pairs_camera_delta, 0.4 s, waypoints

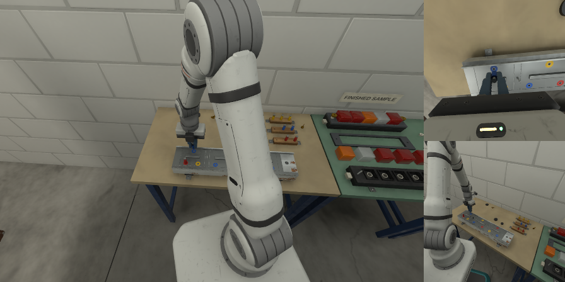R -83 18 797, 0 62 78, 100 6 -5, 12. Base. Head -15 52. Camera 747, 0 -62 -78

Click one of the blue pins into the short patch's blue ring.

position x=+0 y=+3 z=+4 rotation rx=+0.0 ry=+0.0 rz=+0.1 grip=-12 | base forward=+0 left=+0 turn_left=+0.0 | head pan=+0.1 tilt=+0.0
